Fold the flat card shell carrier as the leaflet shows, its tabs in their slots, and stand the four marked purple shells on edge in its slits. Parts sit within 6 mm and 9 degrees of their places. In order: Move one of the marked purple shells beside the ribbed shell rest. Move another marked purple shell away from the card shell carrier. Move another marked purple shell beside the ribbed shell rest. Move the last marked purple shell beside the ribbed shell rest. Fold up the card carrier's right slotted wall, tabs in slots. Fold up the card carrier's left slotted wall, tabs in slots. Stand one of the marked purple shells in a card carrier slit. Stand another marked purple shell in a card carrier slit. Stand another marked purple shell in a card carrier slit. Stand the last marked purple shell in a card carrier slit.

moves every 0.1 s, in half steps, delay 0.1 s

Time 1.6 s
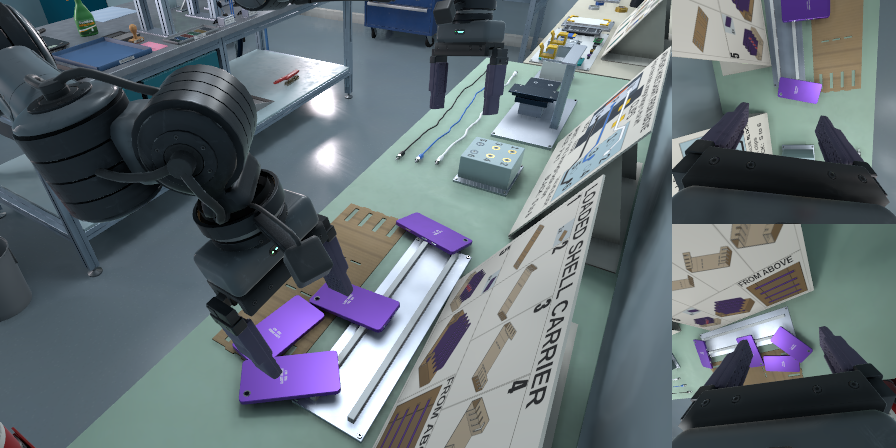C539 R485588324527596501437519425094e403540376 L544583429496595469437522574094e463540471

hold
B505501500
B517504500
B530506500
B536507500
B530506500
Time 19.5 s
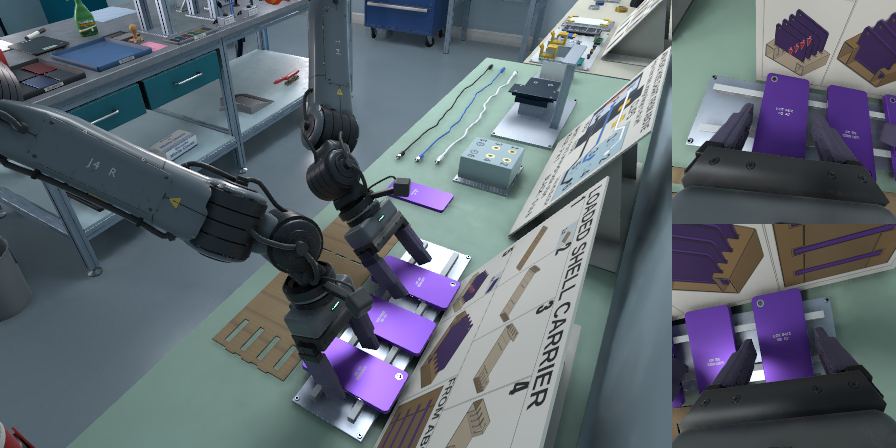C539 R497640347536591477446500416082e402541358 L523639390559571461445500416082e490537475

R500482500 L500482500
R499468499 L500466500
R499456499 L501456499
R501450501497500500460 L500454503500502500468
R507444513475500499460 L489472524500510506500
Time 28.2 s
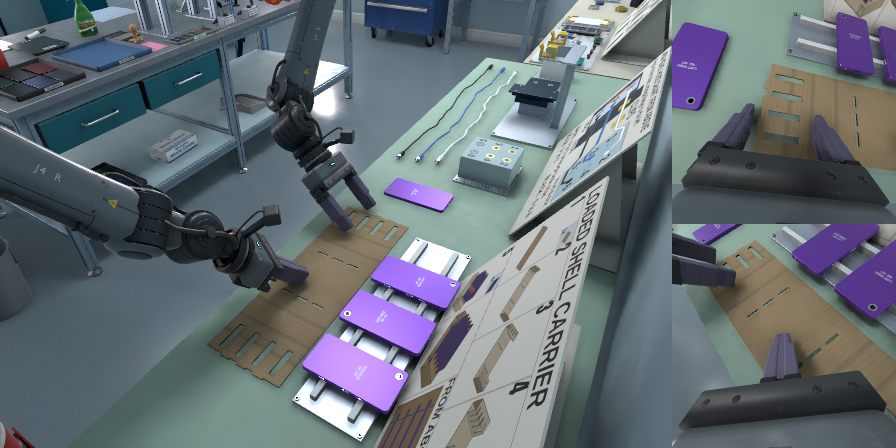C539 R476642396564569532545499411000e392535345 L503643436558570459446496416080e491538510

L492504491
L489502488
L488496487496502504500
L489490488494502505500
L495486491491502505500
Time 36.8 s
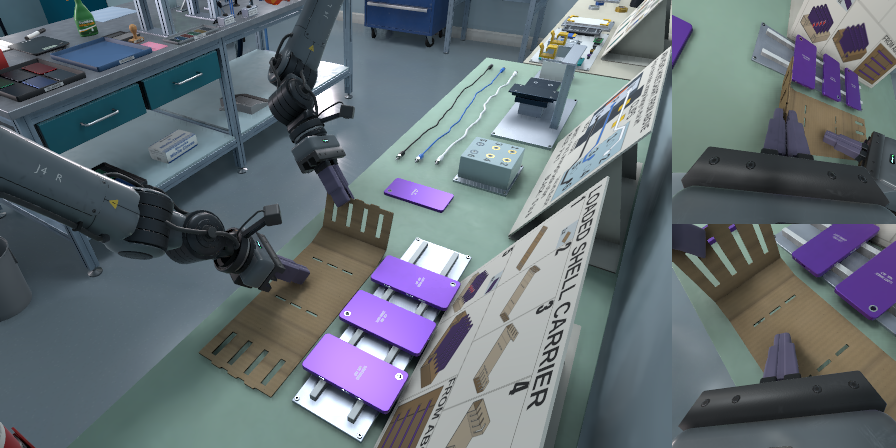C539 R476642396565569532545499411000e392536345 L496627427545565439449463422006e502530511

hold
L484480477529500478500
L472462458558500460500e488522405
L466466452558498463500
L476482465545498472500
L487492483528500483500
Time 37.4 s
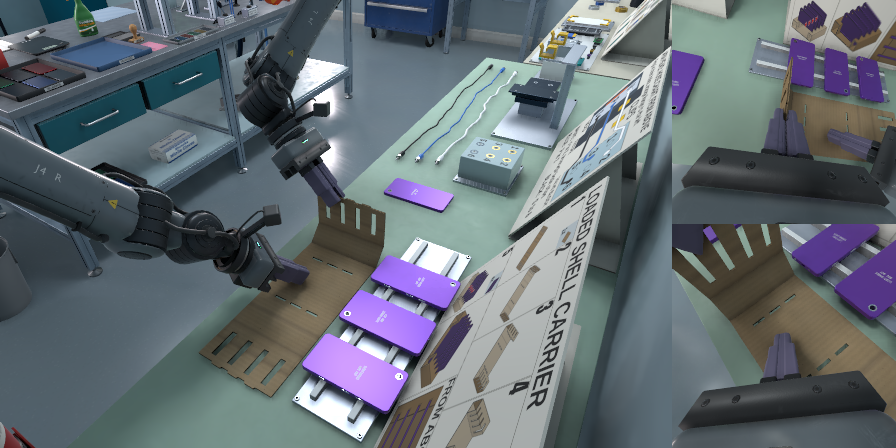C539 R476642396565569532545499411000e392536345 L491621420559570460445499416006e500533496

L496500496517500489500
L504514507519500488500
L505526512523500484500
L507532513523498484500
L508534514525498485500
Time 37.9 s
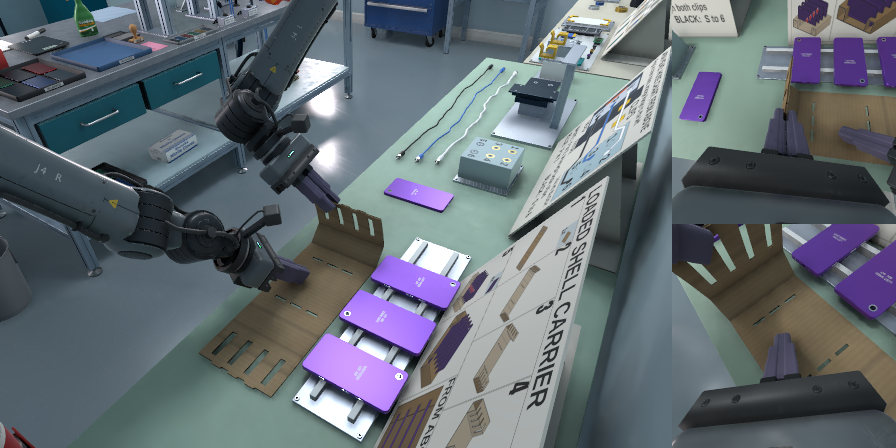C539 R476642396565569532545499411000e392536345 L490623419569568476447525419006e495535482

L511532517529500481500
L512530519533500480500
L515530525530500480500
L517530528528500483500
L513530523519500488500
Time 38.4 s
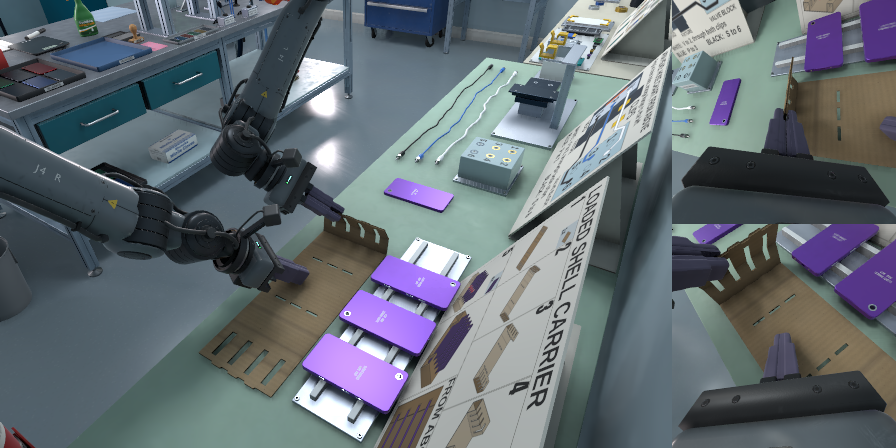C539 R476642396565569532545499411000e392536345 L493631423581559493454554430005e485540476

L505522512510498493500
L501512504
L499502501499500501500
L496484496488500508500
L493466490478500515500
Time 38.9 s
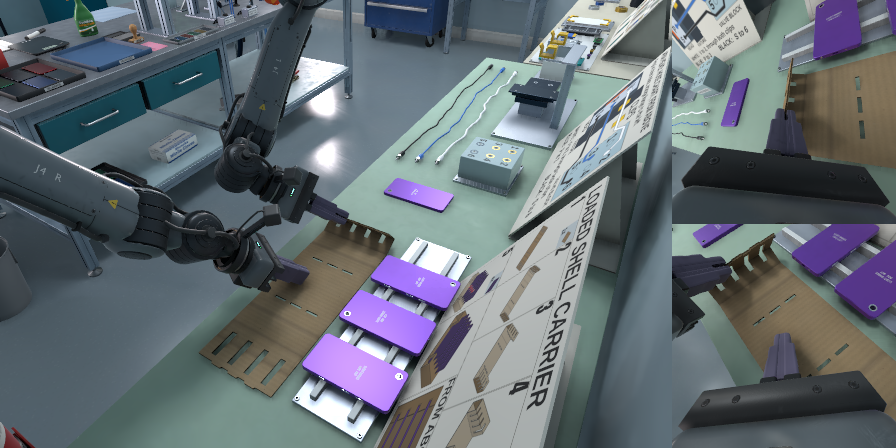C539 R476642396565569532545499411000e392536345 L495635426584554499458564435003e480542476

L493462490471500519500
L493468493471500519540
L496482496481500512540
L499494499494500505540
L499498499499500501540
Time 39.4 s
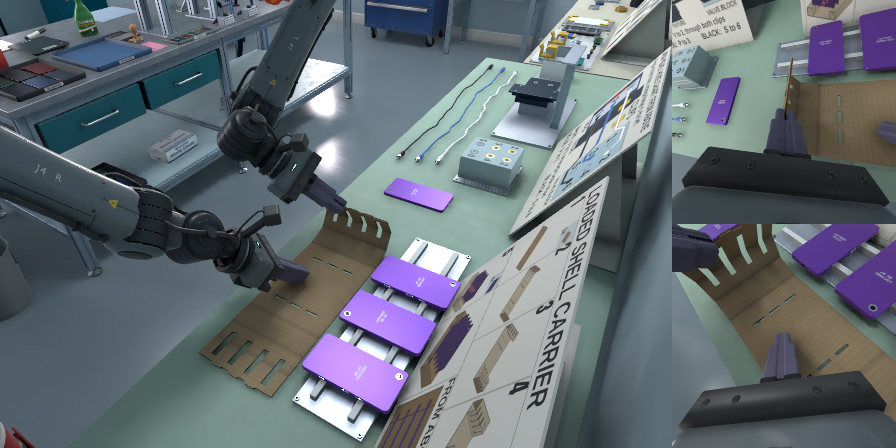C539 R476642396565569532545499411000e392536345 L494627424576564486451543424003e492536480

L497500500500500500540
L497500503500500500540
L499500501500500500540
L499500501500500500540
L497502500500500500540
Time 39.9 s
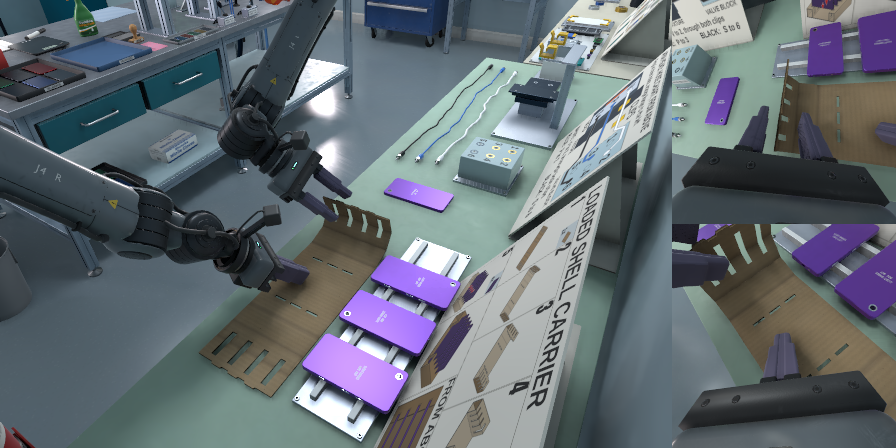C539 R476642396565569532545499411000e392536345 L494627424576564486450542424043e493536480

L499502501500500500540
L499500501500500500533
hold
hold
hold
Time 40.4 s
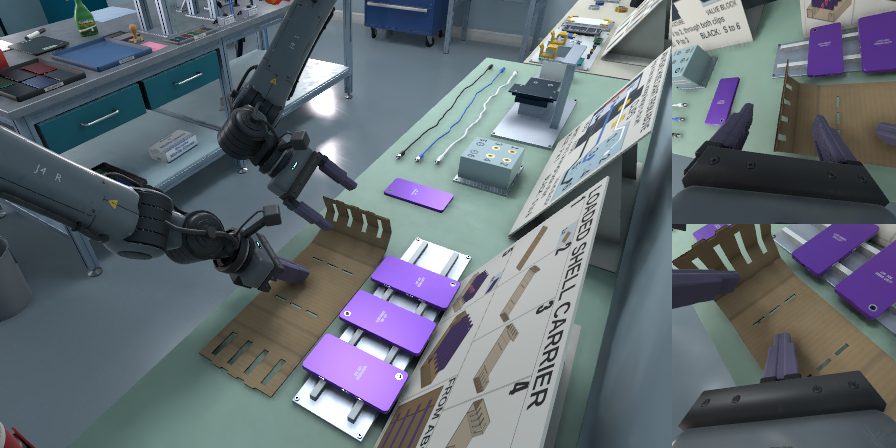C539 R476642396565569532545499411000e392536345 L494627424576564486451542424085e493536480

hold
hold
L495504491484500512500e500508533
L495508483464500526500
L496518490446500536500
L497528494432500544500
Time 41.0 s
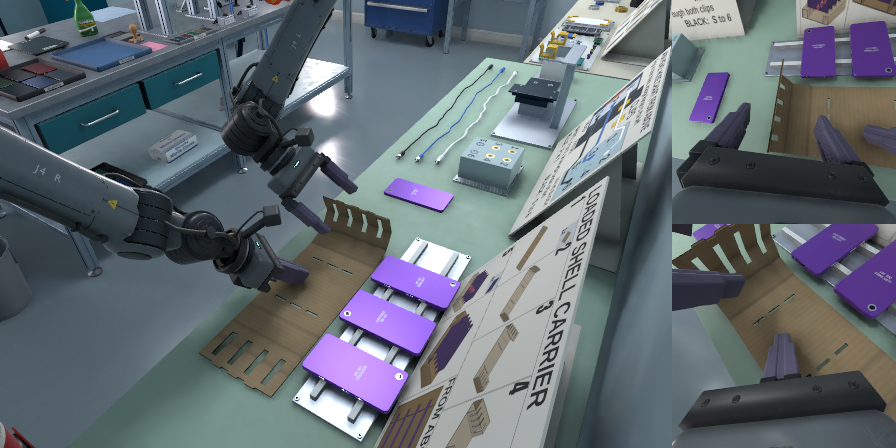C539 R476642396565569532545499411000e392536345 L493628422570568477447527419090e493538487

L493530495426500547500
L490526490427502548500e500492565
L488518487436502543500e497496538
L490508490446502536500e489504521
L486502491464502526500
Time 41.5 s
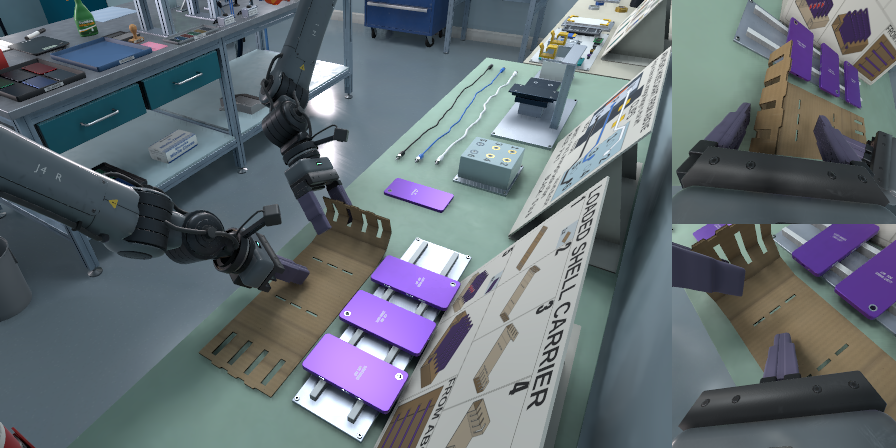C539 R476642396565569532545499411000e392536346 L492634419542562434452454426090e493537509

L488496490478500515500
L490486490484500509500
L492478494488500508500
L492474491488500508500
L492476488488500508500
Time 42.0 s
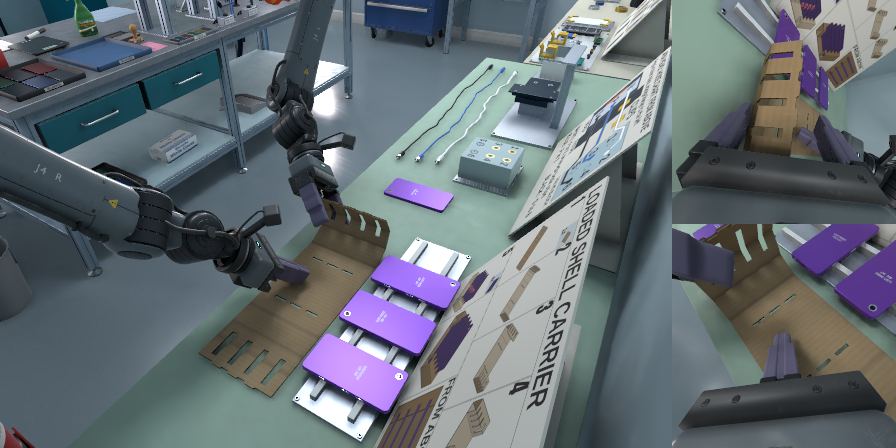C539 R476642396565569532545499411000e392535346 L490632416533551421461431439090e491538511

L488480484491500505500
L487484483494500503493
L485490481
L487496483499500501484
L492500491
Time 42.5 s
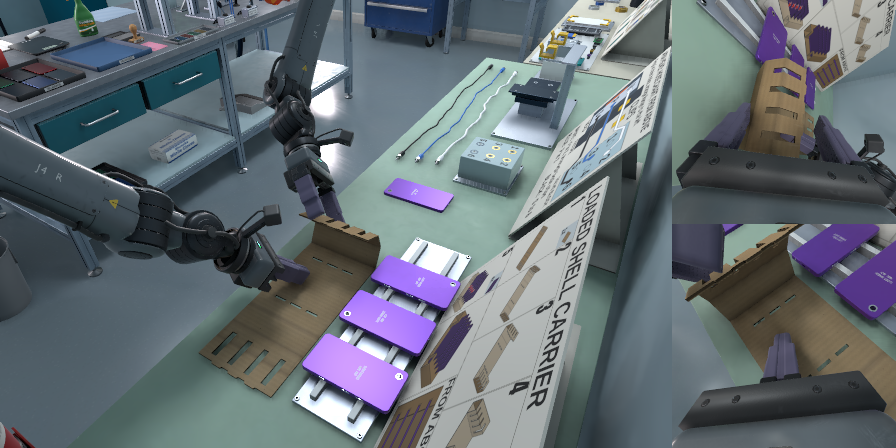C539 R476642396565569532545499411000e392535346 L488627413531547418464426444090e492537511

L497504500497502503475
L501506504
L503508506496500501489
L503510509
L501508507
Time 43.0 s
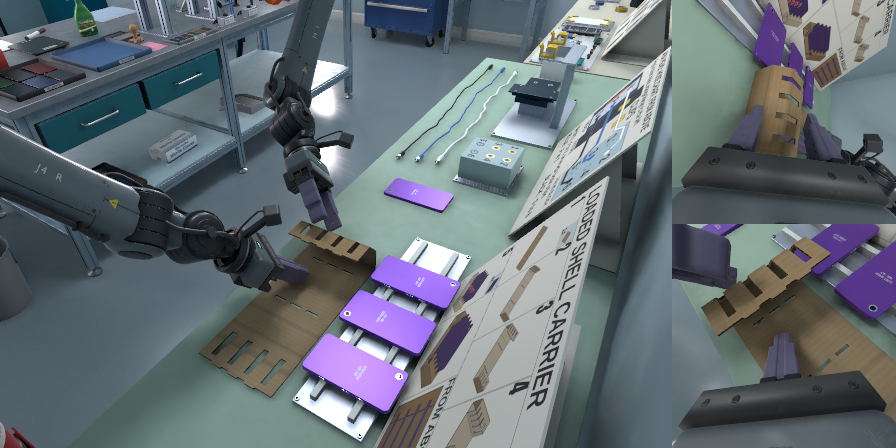C539 R476642396565569532545499411000e392536346 L488628413530546417464424445056e491538511

L501510507
L501512507
L500512506
hold
hold
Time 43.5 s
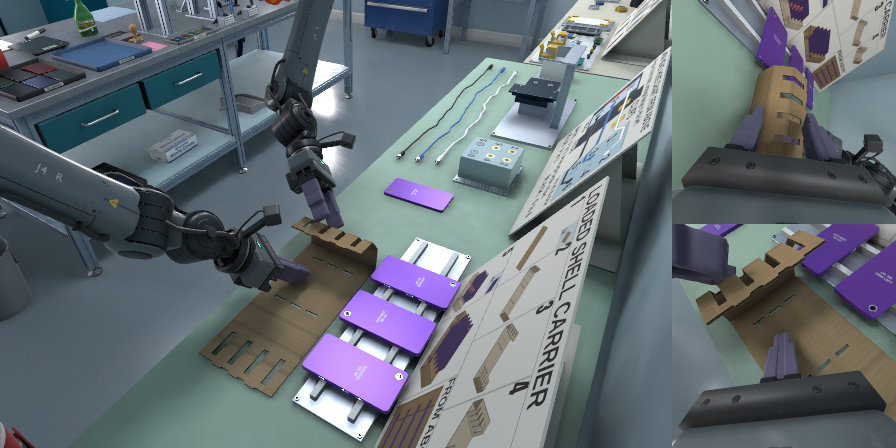C539 R476642396565569532545499411000e392535346 L488628414531545416464424446055e491538512

hold
L497502500503500500511
L497496500503500500527
L496490498503500500500
L497490500504500499533
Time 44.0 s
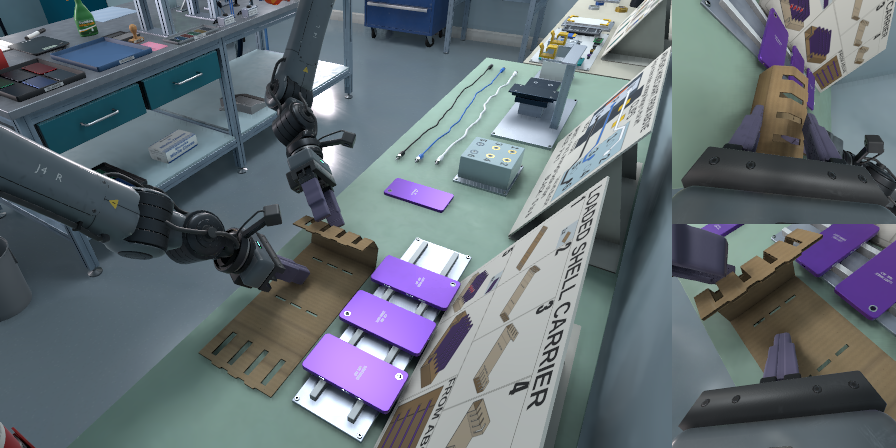C539 R476642396565569532545499411000e392536345 L488627414531546417464425445062e492537512

L500498503506500497500
L501506507506500495500
L504512510506500495500
L505516512507500496500
L505520512507500496500
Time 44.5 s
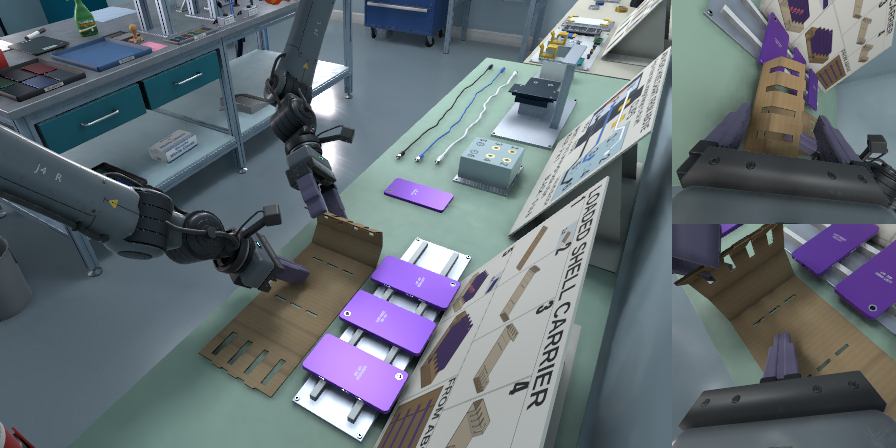C539 R476642396565569532545499411000e392536346 L489627415533549419462429441090e492537513

L504520510507500496500e502502490
L501520504507500496500
L500516500
L497510503
L498504504501500499500
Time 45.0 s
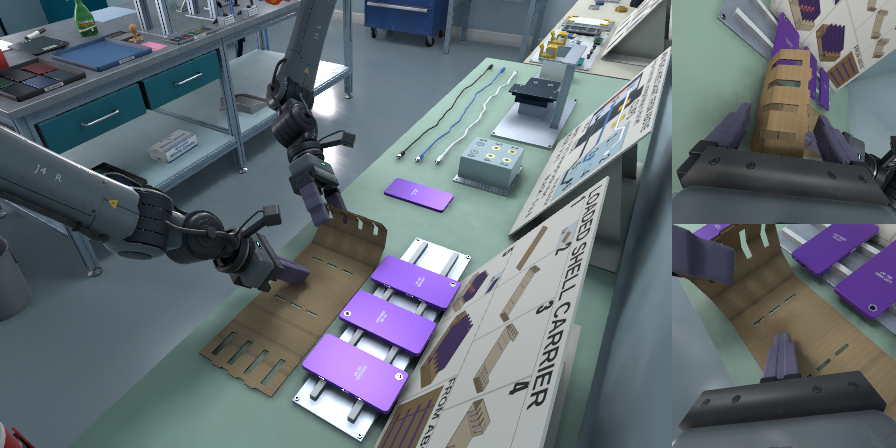C539 R476642396565569532545499411000e392536345 L490632417534553422459434437090e492538511

hold
hold
L493500495499500501500
L492498491496500504500
L492490491493500507500
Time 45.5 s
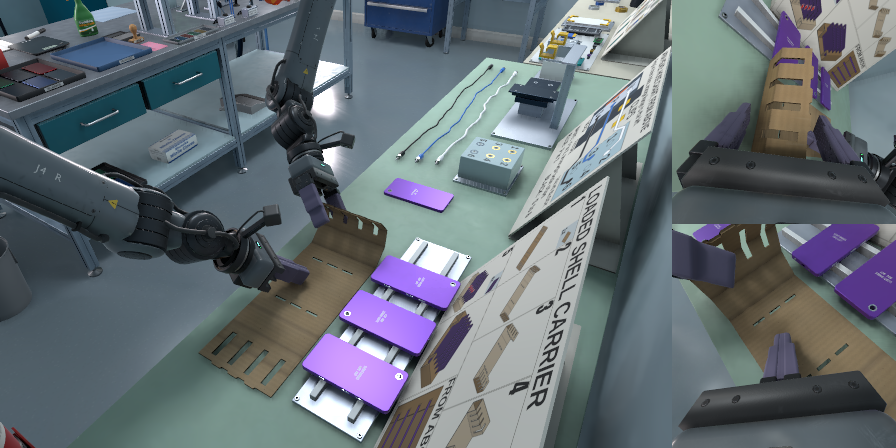C539 R476642396565569532545499411000e392536345 L490633416534553422459434437090e491538510

L493484493490500507500
L493484493491500505500
L493486493491500505500
L492488491491500505500
L492490491493500504492
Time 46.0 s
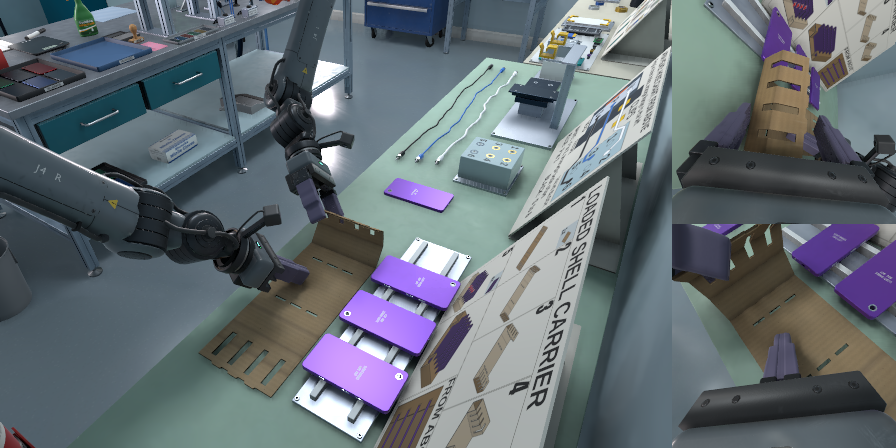C539 R476642396565569532545499411000e392536345 L488629414532548418463427443090e491538511

L495496494493502504500
L497500500496502504485
L500504503497500503500
L500504503494500503491
L500506503
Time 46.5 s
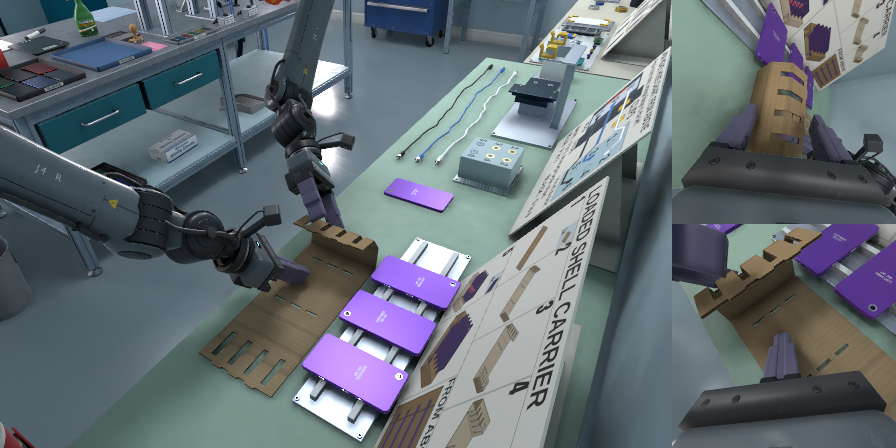C539 R476642396565569532545499411000e392536345 L488628413530545416465423447075e491538511

L500506503500500500492
L500506503
L500506503
L498506504
hold
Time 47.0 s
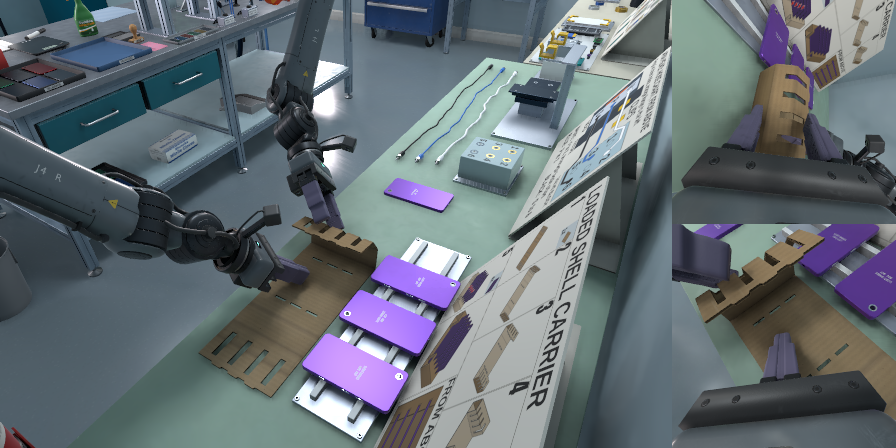C539 R476642396565569532545499411000e392536345 L489630414530544415465422447058e490539511

hold
hold
L497502500504500499500
L497502500510500496497
L496506498517500489500
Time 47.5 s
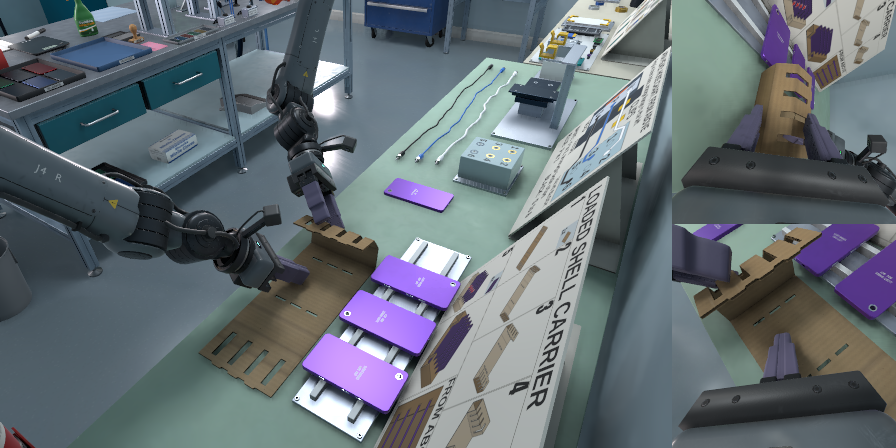C539 R476642396565569532545499411000e392536345 L488630414530545416465423446058e490539511

L493510495525500483500
L493510493528500483500
L495512494528500483495
L496514496528500483500
L496514496525500485496e500504473
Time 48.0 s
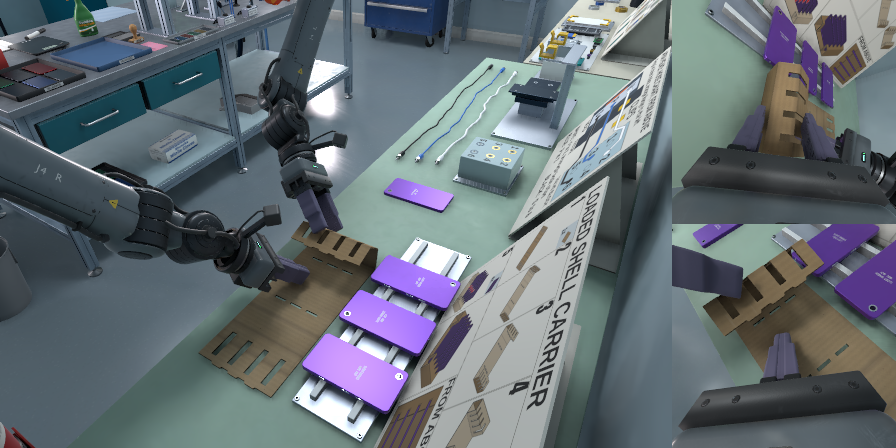C539 R476642396565569532545499411000e392536345 L488632413538557427455443431051e491539508

L497514497523500487500
L497514497519500488494
L500514500515500489496
L499514499512500492496
L499512501516500491497
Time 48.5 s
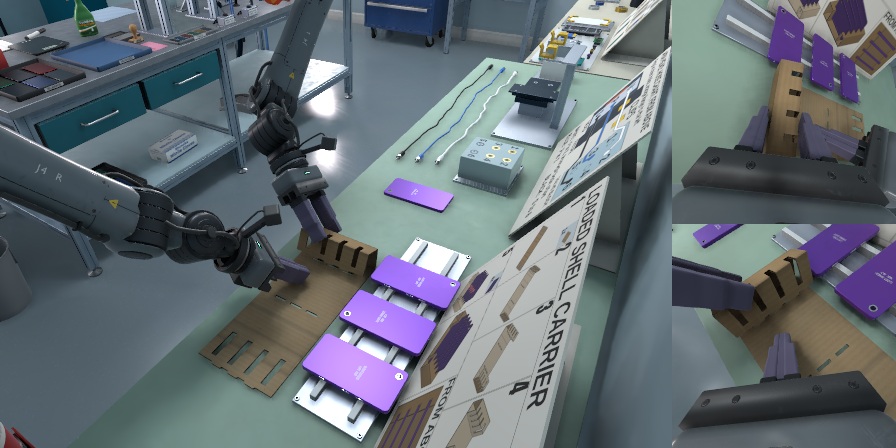C539 R476642396565569532545499411000e392536345 L487635413546565440449464422042e490540502

L500510503522500488500
L500506503516500491500
hold
hold
L500502503500500500496
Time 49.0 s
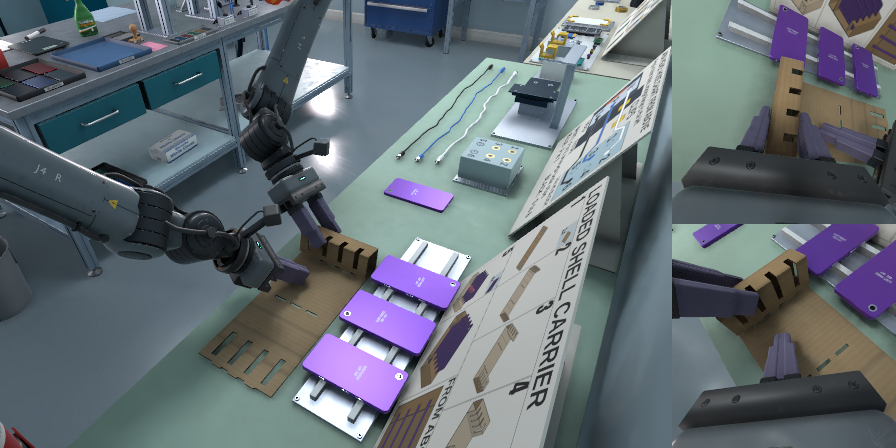C539 R476642396565569532545499411000e392536345 L487637412551569448447478419040e488541498

hold
L499504501500500500496
hold
L499502501500498500505
hold
hold
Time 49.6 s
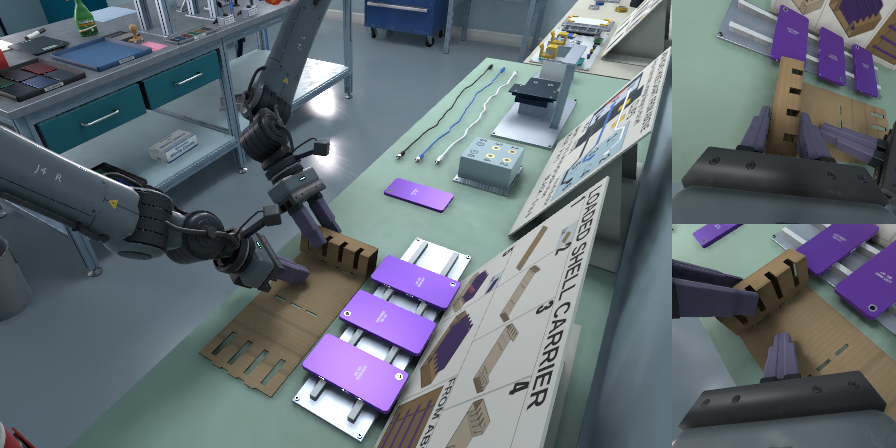C539 R476642396565569532545499411000e392536345 L487637413551569448447477418040e488541498

hold
hold
hold
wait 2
L499504499512500492500
L496504496522500485500
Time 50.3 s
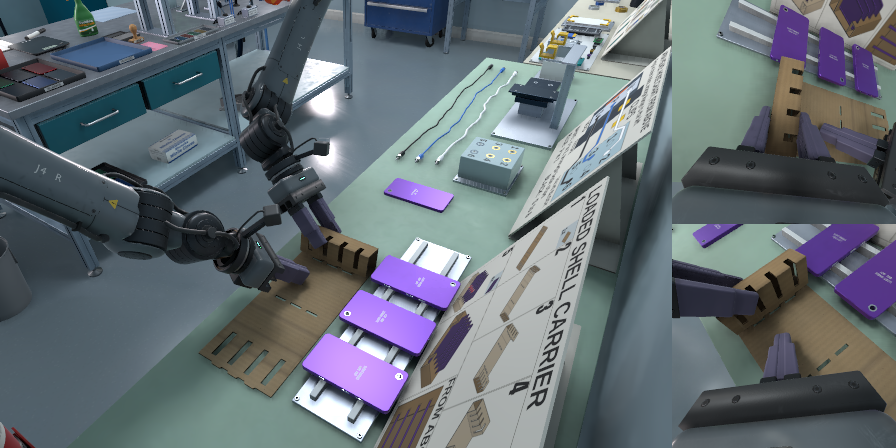C539 R476642396565569532545499411000e392536345 L487637413551569448447477418039e488541498

L493504493520500487500
L495504494517500489500
hold
L499506501506498497500
hold
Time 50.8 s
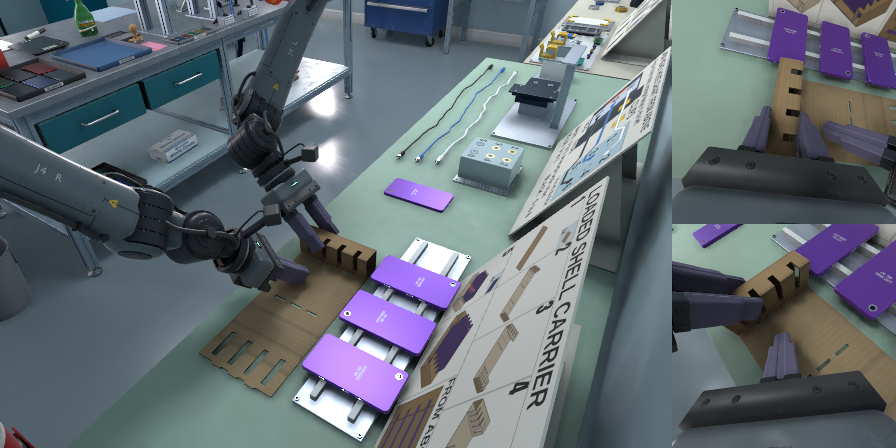C539 R476642396565569532545499411000e392536345 L487637411558570458445496417038e485542492

hold
L501504504488500508500
L501502507480500513500
L501504504485500511500
hold
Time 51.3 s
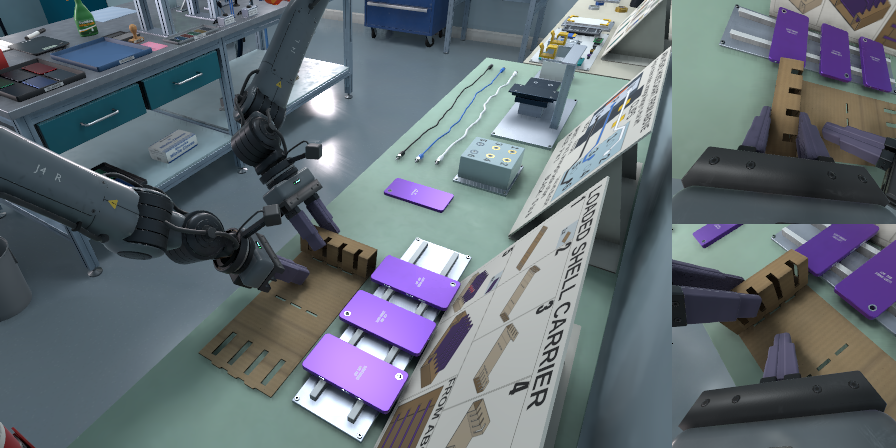C539 R476642396565569532545499411000e392536345 L487637412555570454446487417038e487542495

hold
hold
hold
L497506497501500499500
L495506494507500496500
L493508493512500492500
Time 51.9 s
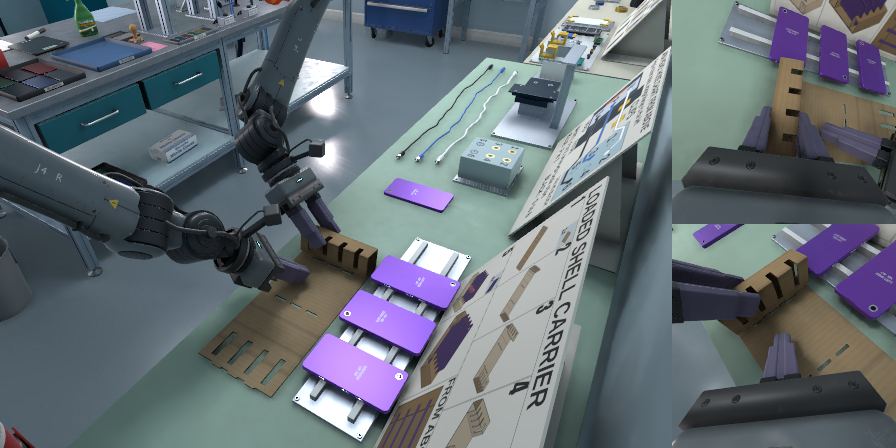C539 R476642396565569532545499411000e392536345 L487637412554570453446486417038e487542496

L493508493516500491500
L493508493517500489500
L495508494516500491500
L496508496
hold
